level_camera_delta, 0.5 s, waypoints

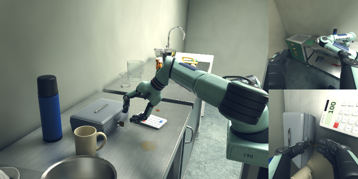R -7 438 949, -57 79 20, 75 61 -27, 27, tips 0 -25 177, 15 24 178, -15 23 178. L 624 84 494, -92 36 -13, -14 -1 99, 152, tips 0 92 177, 15 -91 178, -15 -91 178. Camera 516, 1 33 95, 100 -2 0

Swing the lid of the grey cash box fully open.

R493498515506520511501t500499500i500500500m500500500 L500500501500500500500
